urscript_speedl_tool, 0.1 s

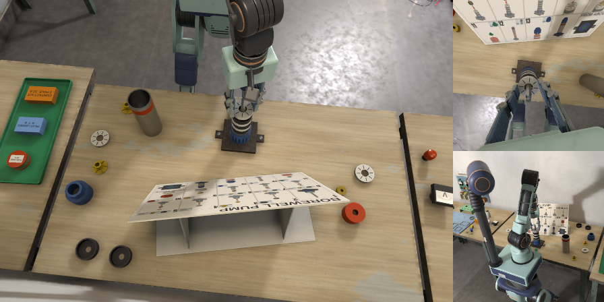R 48 613 386, 0 100 1, -96 0 -28, 47. Base. Camera 784, 1 92 40, 100 -1 0

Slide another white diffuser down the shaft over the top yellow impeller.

speedl(in_tool([0.002, -0.009, 0.020, 0.00, 0.00, 0.00]), a=5)
rq_move(175)
set_base([0.000, 0.000, 0.00])
